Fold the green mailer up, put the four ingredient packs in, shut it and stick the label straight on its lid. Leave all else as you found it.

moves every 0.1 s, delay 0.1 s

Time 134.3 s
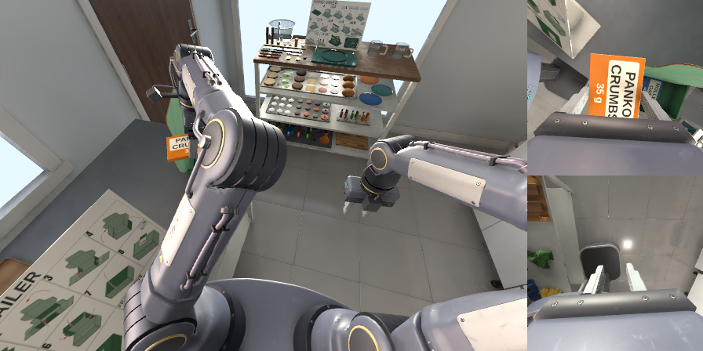C552 R561631322500600500599500485040e580533257 L446609367473596492472500596094e490547298 E508552

L525532536500509500500
L513535539500508500500e502528533
L503536541500507500500e497530536
L493536540e489531538
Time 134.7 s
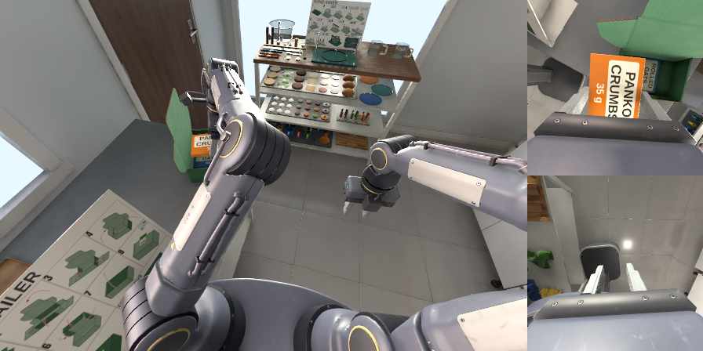C552 R561631322500600500599500485040e580533257 L455625385472596495485500599094e493560312 E508552

L486536540501502499500e483532539
L480536540
L476533538
L476528532
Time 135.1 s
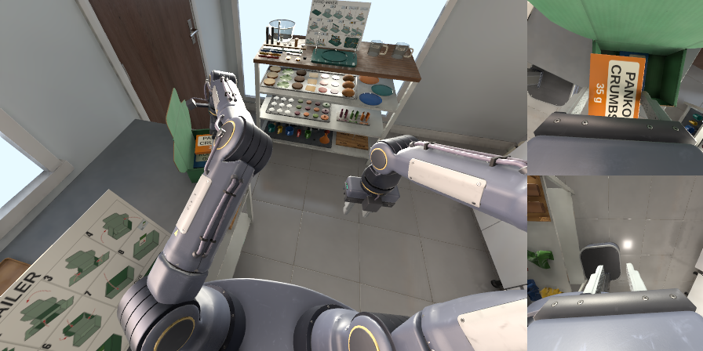C552 R561631322500600500599500485040e580533257 L449640401473596496487500599094e484573328 E508552

L478523526
L483516519
L488511513
L493505506
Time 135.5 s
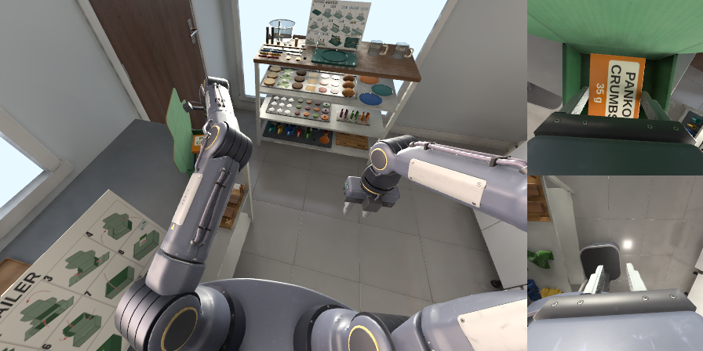C552 R561631322500600500599500485040e580533256 L442647409473596496487500599094e477581335 E508552

hold
hold
hold
hold
hold
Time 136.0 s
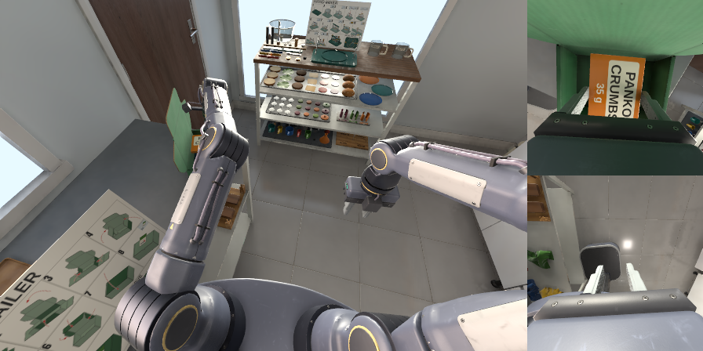C552 R561631322500600500599500485040e580533257 L441648411473596497487500599094e475583336 E508552

L499499499
L498499499
hold
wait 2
L496503498
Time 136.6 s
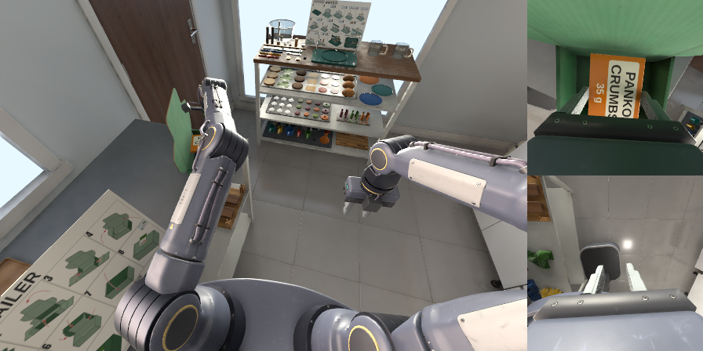C552 R561631322500600500599500485040e580533257 L441648411473596497487500599094e474583336 E508552

L493509497
L494521497
L497530498
L499534499
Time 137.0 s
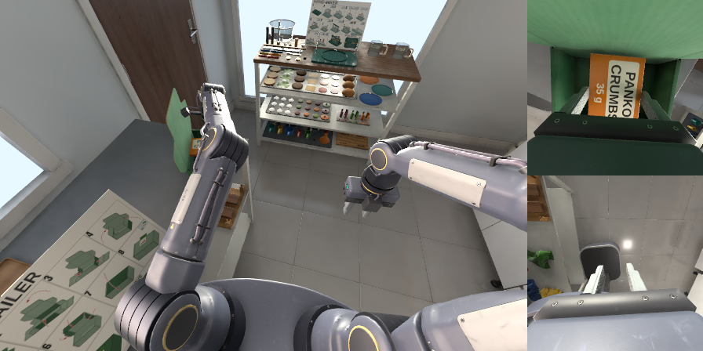C552 R561631322500600500599500485040e580533257 L439656410473596497487500599094e475586337 E508552

L498531499
L497523498
L497516498
L498509499
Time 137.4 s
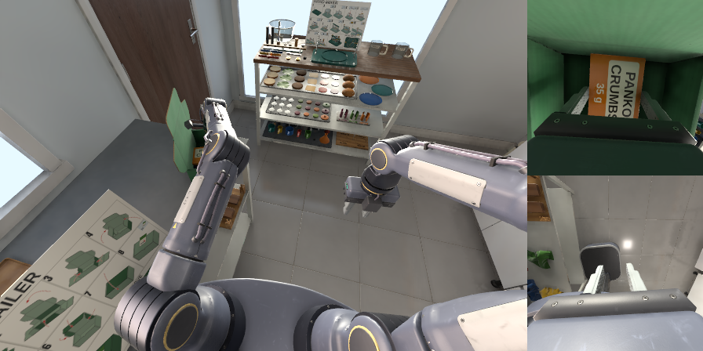C552 R561631322500600500599500485040e580533256 L438666410473596496487500599094e475590338 E508552

L499506499
L499503499
hold
hold
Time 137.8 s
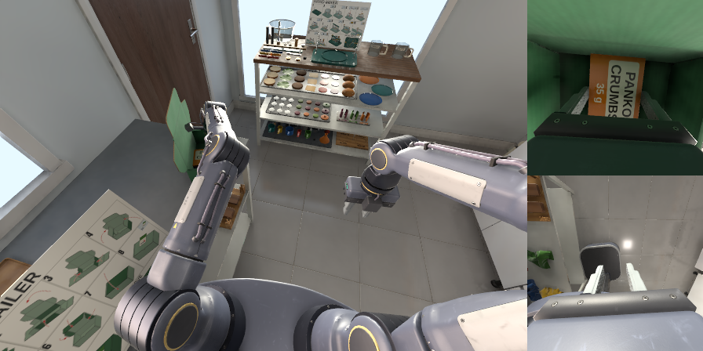C552 R561631322500600500599500485040e580533257 L438669410473596497487500599094e475592339 E508552

hold
L500499499500500500510
hold
hold
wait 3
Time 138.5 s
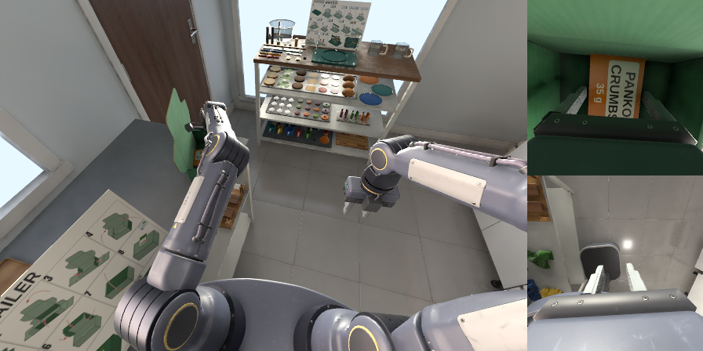C552 R561631322500600500599500485040e580533257 L438669410473596496487500599104e475592339 E508552

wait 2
L500489499
L500471499e501490497
L500457499
L500452499
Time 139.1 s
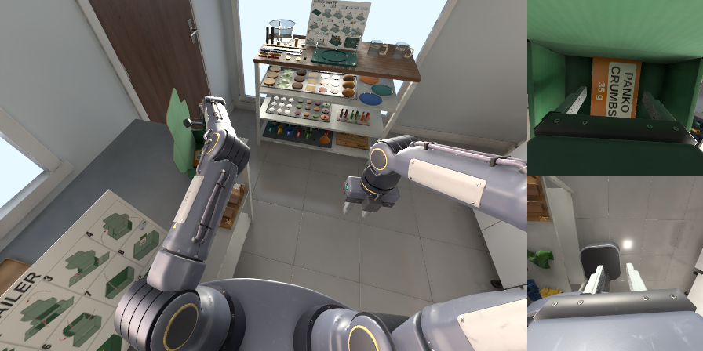C552 R561631322500600500599500485040e580533257 L438659410473596497487500599104e475588338 E508552

L502455489
L505461471
L507464458
L507465454500501501500
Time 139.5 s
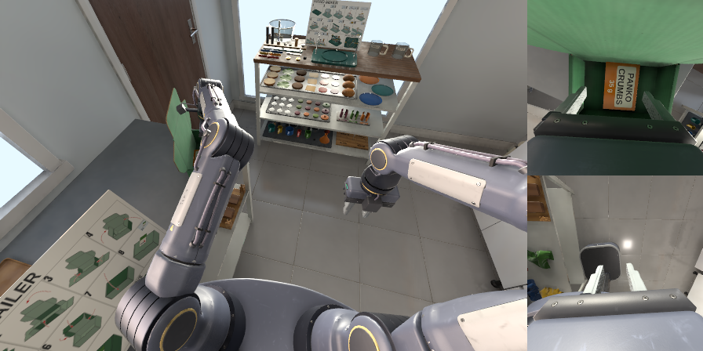C552 R561631322500600500599500485040e580533257 L440642400473596497487499599104e481572329 E508552

L504465454500503501500e523463463
L502465454499503500500
L499465453499503500500
L496466454500503501500
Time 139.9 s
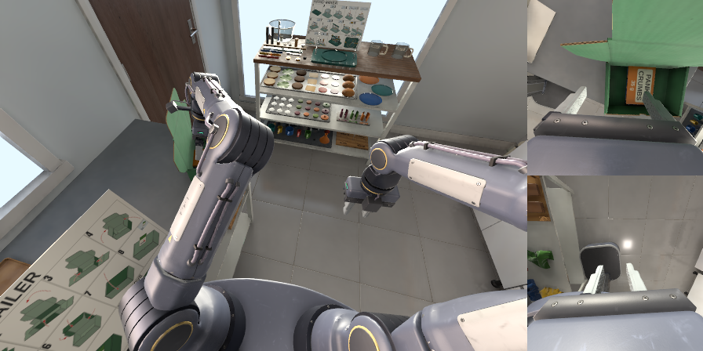C552 R561631322500600500599500485040e580533257 L441629384473596498491500600104e487560317 E508552

L491467455500503501500
L485467455499503501500
L476470457499504500500e492475466
L467475463499504500500
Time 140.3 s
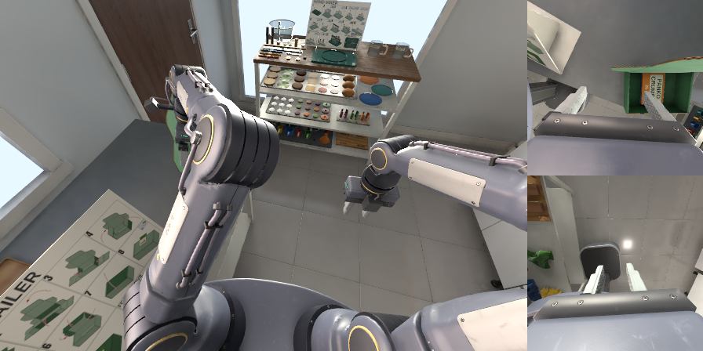C552 R561631322500600500599500485040e580533257 L436615364472596500496499600104e487544296 E508552

L456481469499503501500
L449489477499503501500
L445497485500503501500
L443502491500503500500
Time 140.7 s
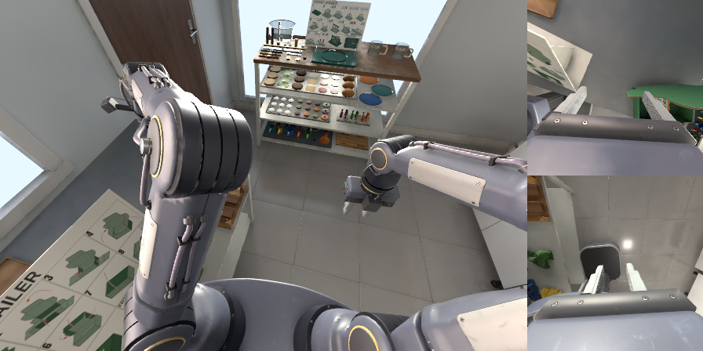C552 R561631322500600500599500485040e580533257 L419610355471596500501500600104e481538291 E508552

L444506493500503500500
L445509494500504501500
L446511493500504501500
L446513490500503501500
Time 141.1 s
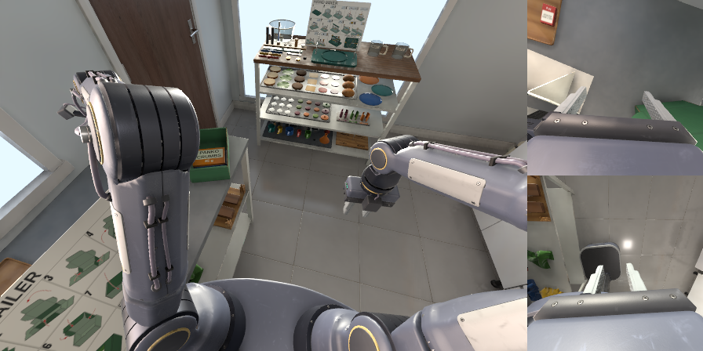C552 R561631322500600500599500485040e580533257 L393613352471596502507500600104e462536297 E508552

L446514485501503501500
L450514482501504501500
L451515476500504500500
L453515472500503500500
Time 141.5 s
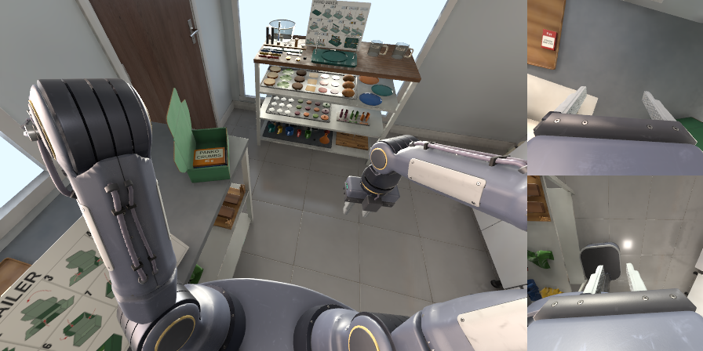C552 R561631322500600500599500485040e580533257 L371620344471596503512500599104e447536299 E508552

L456514469500503501500e471502498
L458513465500504501500e472502495
L461513462501504501500
L463512458501503500500
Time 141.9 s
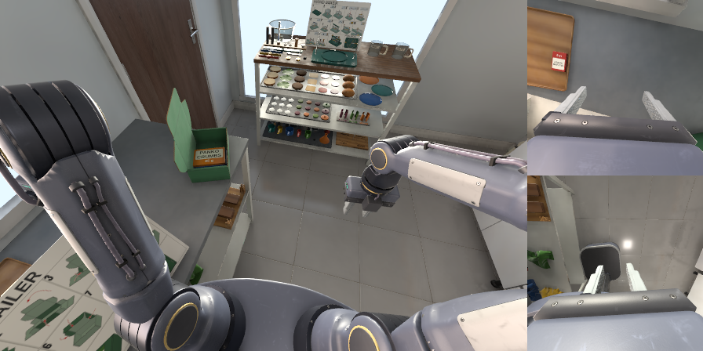C552 R561631322500600500599500485040e580533257 L355625333471595505516500599104e437537298 E508552

L466511457500503500500
L466510456500503501500
L468509456500503501500
L469509454500503500500
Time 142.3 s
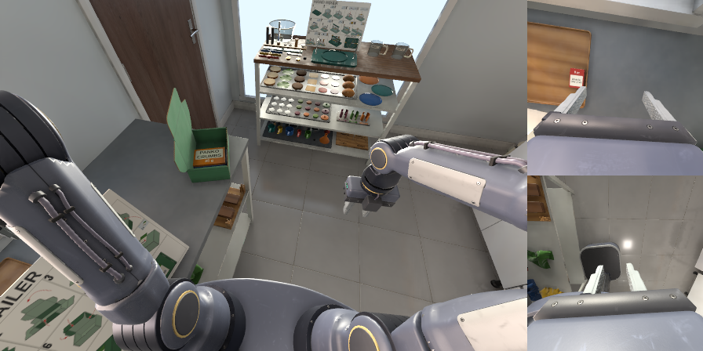C552 R561631322500600500599500485040e580533257 L341630315470595506521500598104e426537292 E508552

L470508453500504500500
L470508452500504501500
L470508451500503501500
L472508451500503501500
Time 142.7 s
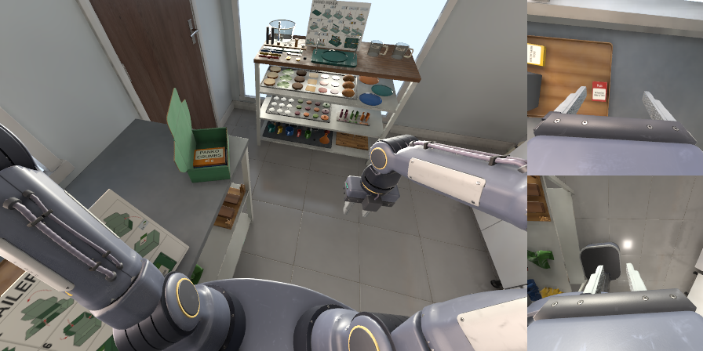C552 R561631322500600500599500485040e580533257 L328634296471595508526500597104e415540288 E508552

L471508450500504501500
L472508450500504500500
L472507451500503500500
L472507449500502501500e468523492
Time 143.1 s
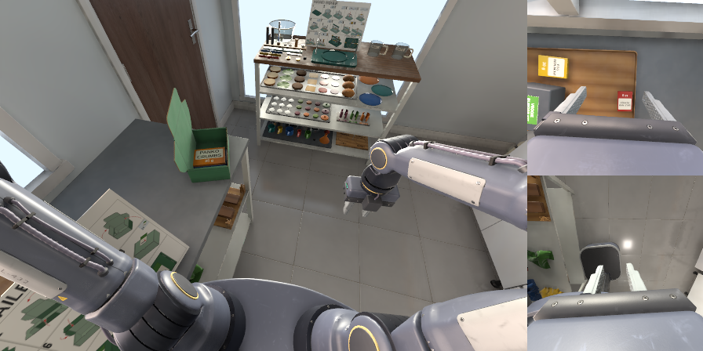C552 R561631322500600500599500485040e580533257 L314638273471595510532500595104e400549285 E508552

L474507450
L473507450
L473507450500500500500
L473506451
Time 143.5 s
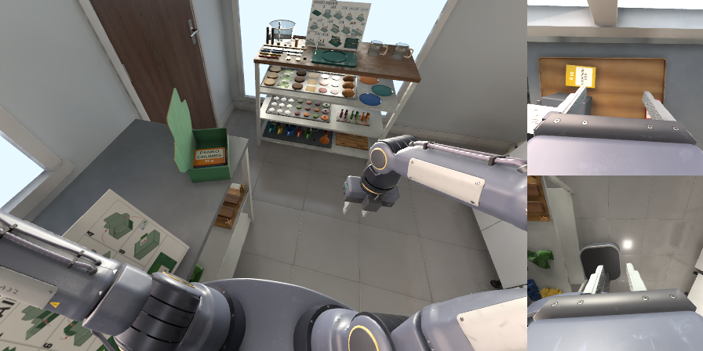C552 R561631322500600500599500485040e580533258 L304641256471595510533500595104e390557281 E508552

L475506453
L478505460
L483503470
L487501478
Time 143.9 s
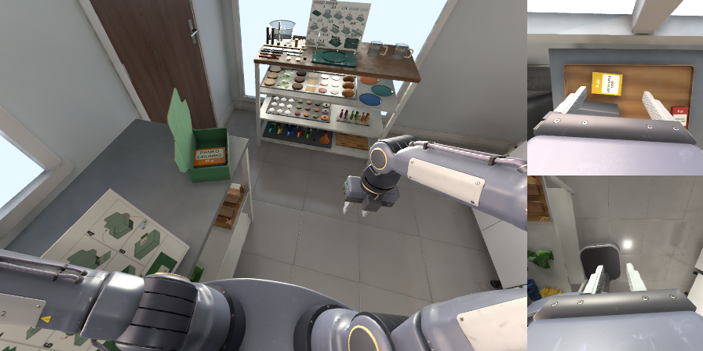C552 R561631322500600500599500485040e581533258 L294644238471595510533500595104e379570270 E508552

L492501486
hold
hold
L501499500
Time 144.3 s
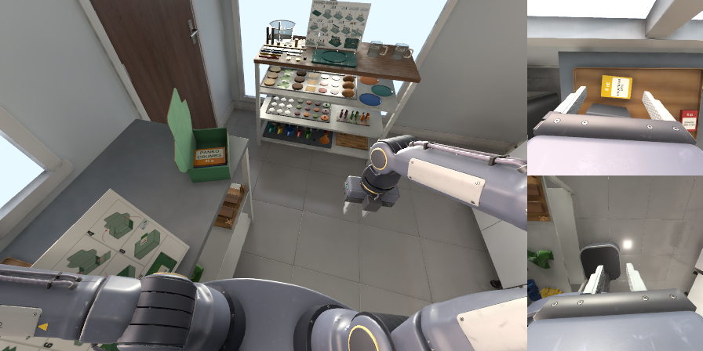C552 R561631322500600500599500485040e580533258 L291645233471595510533500595104e376575264 E508552

hold
hold
Le502497495
Le503494491
Le504492489
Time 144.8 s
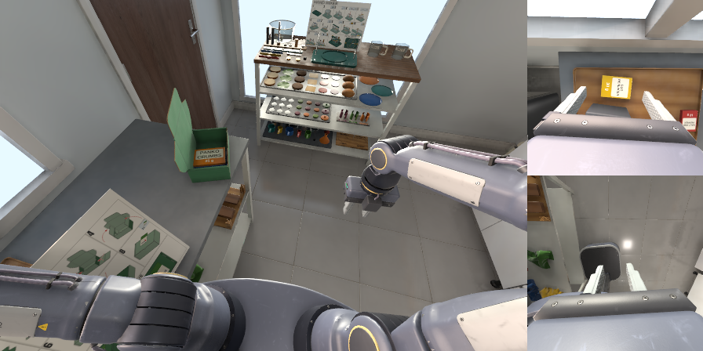C552 R561631322500600500599500485040e580533258 L291645233471595510532500595104e376574263 E508552

Le503493489
hold
hold
L501502500
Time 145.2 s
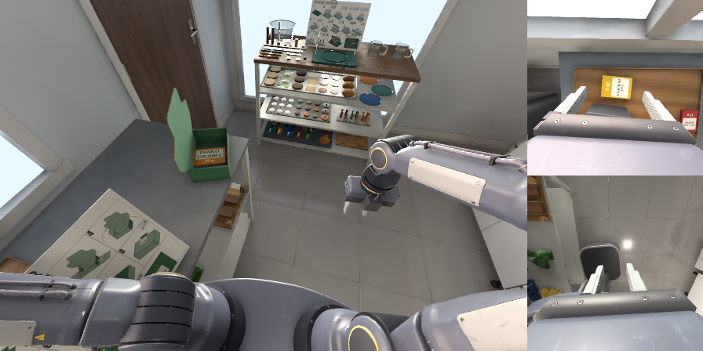C552 R561631322500600500599500485040e580533258 L291645233471595510532500595104e377572260 E508552

L500519501
L499537503500501500500
L499548504
L499545504
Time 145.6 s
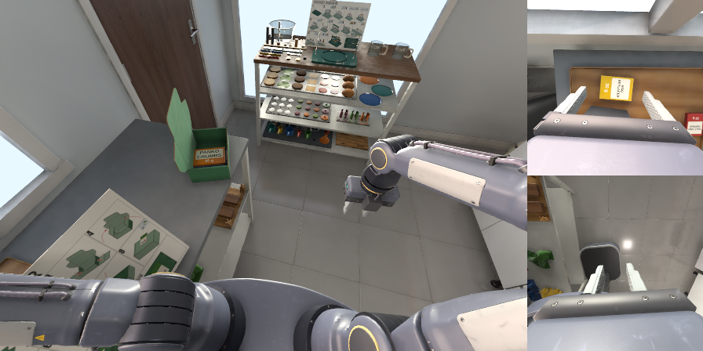C552 R561631322500600500599500485040e580533258 L290653234471595510533500594104e375575260 E508552

L500535502
L501522501
L501514500
L501511500500501500500
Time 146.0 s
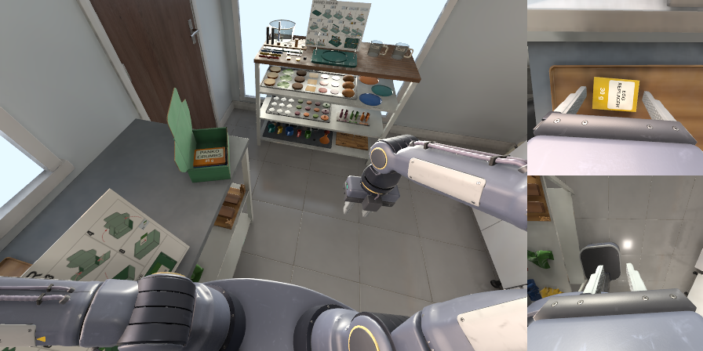C552 R561631322500600500599500485040e580533258 L290669235471595510533500594104e372582259 E508552

hold
L501501499
hold
hold
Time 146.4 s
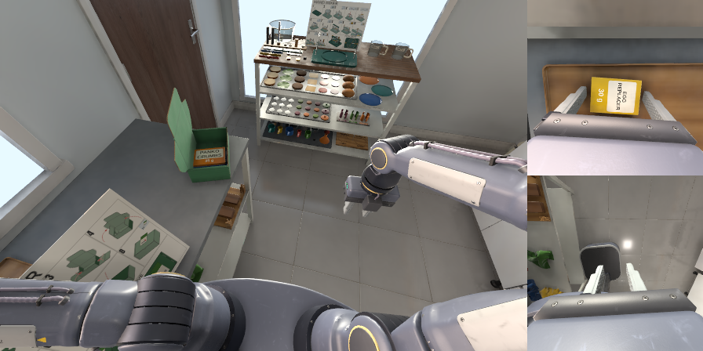C552 R561631322500600500599500485040e580533258 L290671235471595511534500594104e372583259 E508552

hold
hold
L501499500
L502499500
hold
hold
hold
L501499500500500500497
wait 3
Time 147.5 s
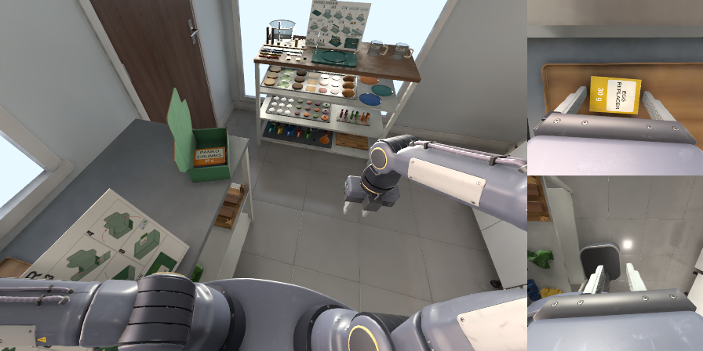C552 R561631322500600500599500485040e580533258 L290671235471595510534500594104e372583259 E508552

hold
hold
L500499499500500500497
hold
L501499499500500500497
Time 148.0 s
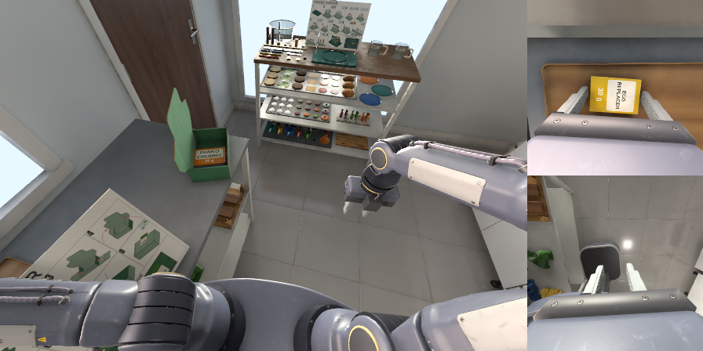C552 R561631322500600500599500485040e580533258 L290671235471595510534500594097e372583259 E508552

hold
L501499500500500500497
hold
L501499500500500500497
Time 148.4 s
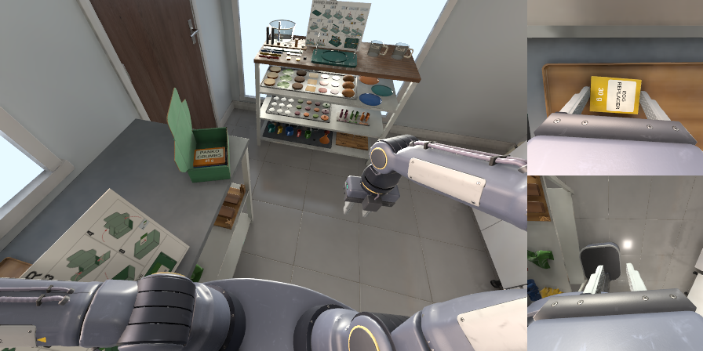C552 R561631322500600500599500485040e580533258 L290671235471595510534500594091e372583259 E508552

hold
L501499500500500501497
hold
L501499500500500500500
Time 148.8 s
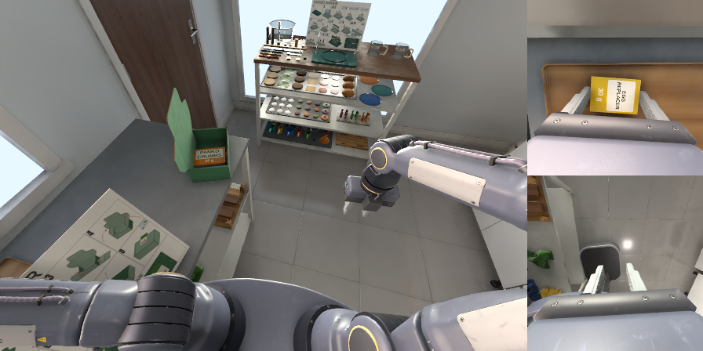C552 R561631322500600500599500485040e580533258 L290671235471595510534500594088e372583259 E508552

L501499500500500500497
hold
hold
L500494499
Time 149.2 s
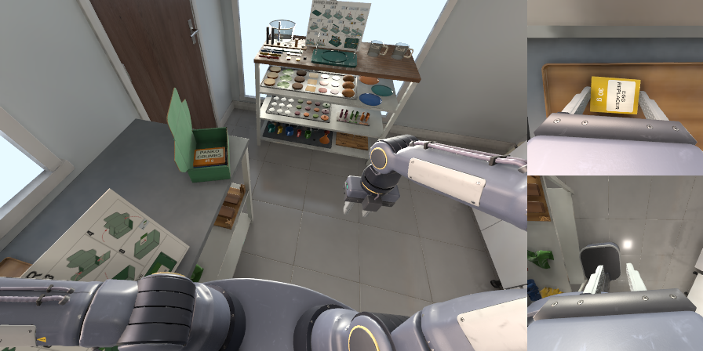C552 R561631322500600500599500485040e580533258 L290671235471595510534500594087e372583259 E508552

L501489499
L501483499
L503482503
L512482518
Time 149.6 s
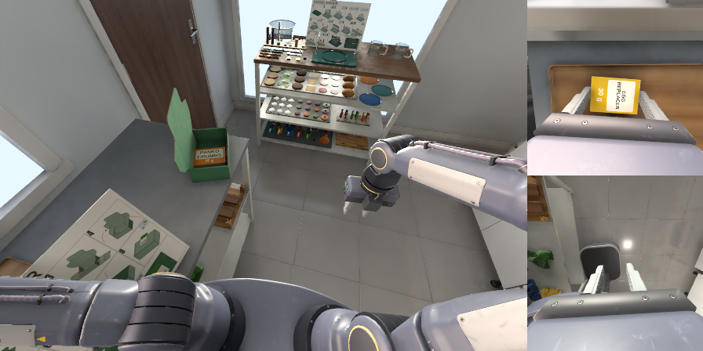C552 R561631322500600500599500485040e580533258 L290666235471595510534500594087e373581260 E508552

L523483535
L529484545500499500500
L531484546500497500500
L529484544500497499500
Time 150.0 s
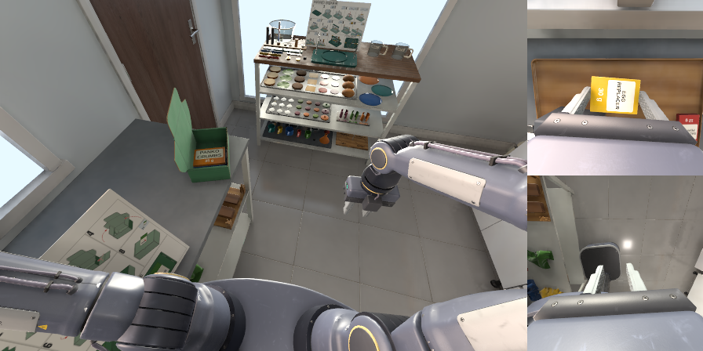C552 R561631322500600500599500485040e580533257 L299660250470595510533500594087e379568268 E508552

L528484544500497499500
L528484545500497500500
L529483544500497500500
L529482544500496500500
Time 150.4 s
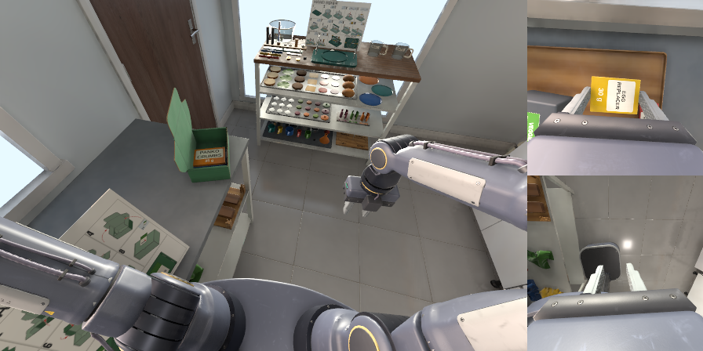C552 R561631322500600500599500485040e580533257 L311654268470595508528501596087e390556278 E508552

L528483544500496500500
L529483545501497499500
L528482544501497499500
L529482543500497500500
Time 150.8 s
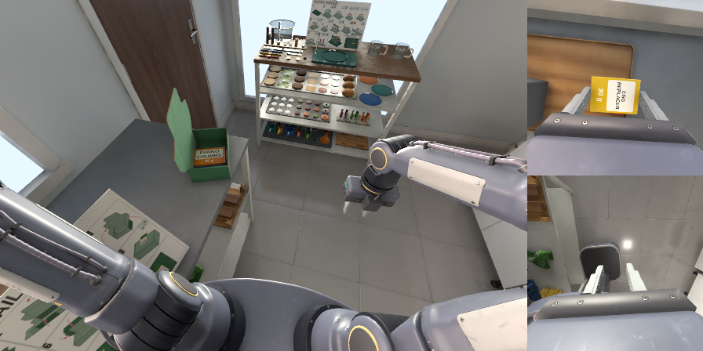C552 R561631322500600500599500485040e580533257 L322647287470595507524500597087e403546283 E508552

L529482543500497500500
L529482543500496500500
L530482542500496500500
L532481543500496500500
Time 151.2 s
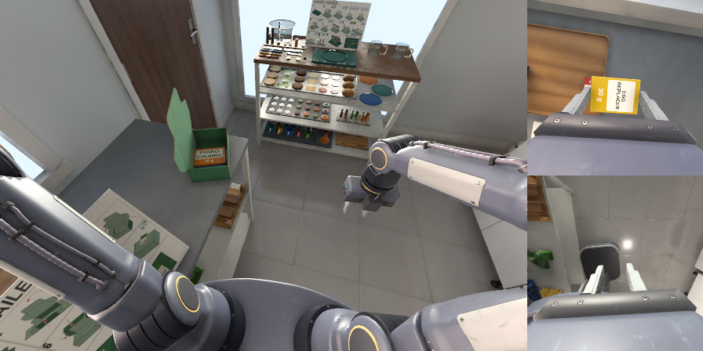C552 R561631322500600500599500485040e580533257 L334639306469595505519501598087e413540285 E508552

L532481541501497499500e520491503
L533480541501497499500e519492502
L534480541500497500500
L535480538500496500500
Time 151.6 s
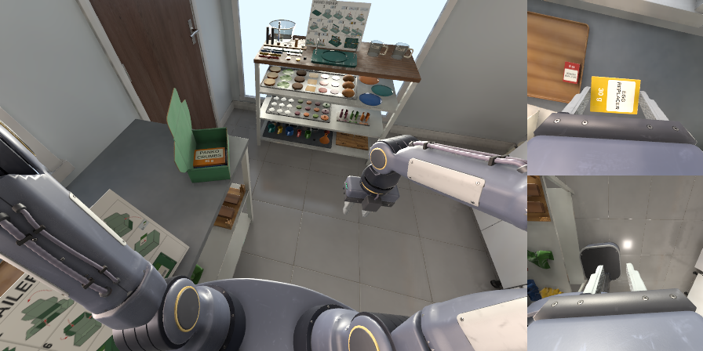C552 R561631322500600500599500485040e580533257 L347632323470595504514500599087e422536286 E508552

L537480536500496500500
L539480533501496500500
L542479532501497500500
L543480528500497500500
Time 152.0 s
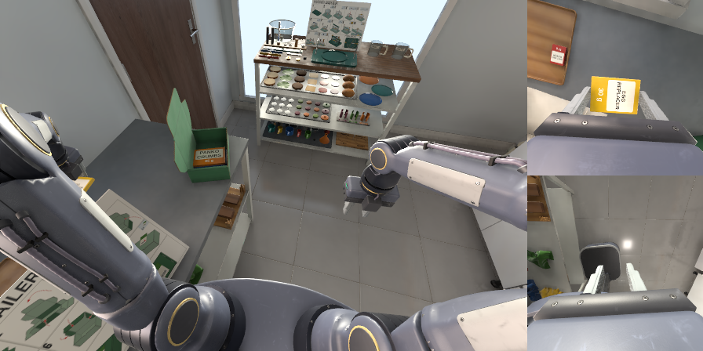C552 R561631322500600500599500485040e580533257 L365622340469595503508500600087e430533285 E508552

L545480525500497500500
L547481522500497499500
L548482518500496499500
L550484515500496500500
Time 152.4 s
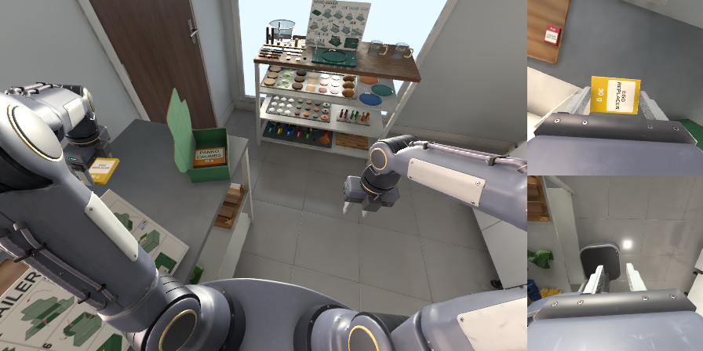C552 R561631322500600500599500485040e580533257 L382616349469595501504500600087e434532284 E508552

L553485513500497500500
L553487510500497500500
L553488509500497500500
L553491509500496499500
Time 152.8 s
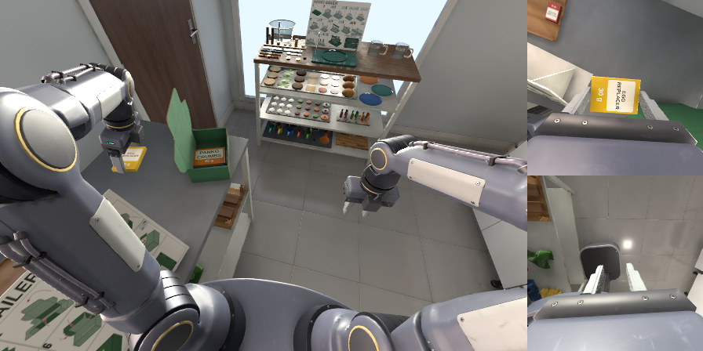C552 R561631322500600500599500485040e580533257 L406609355469595499498500600087e441530282 E508552

L554494510500496499500
L554498513500497500500
L552501516500497500500
L548507522500497499500
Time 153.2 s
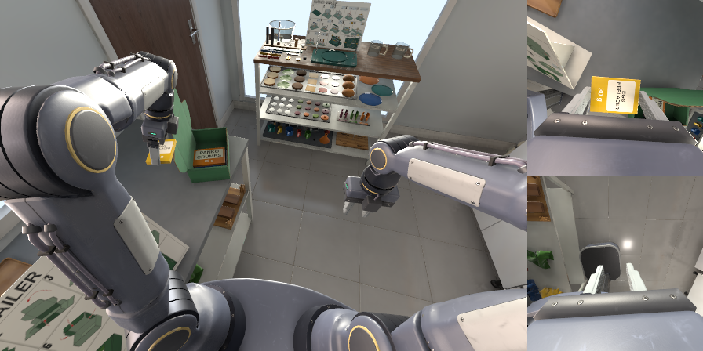C552 R561631322500600500599500485040e580533257 L426608360469595498494500600087e448531285 E508552

L544513528500497499500
L534521533500497500500
L526527537501497500500
L516531540501497500500
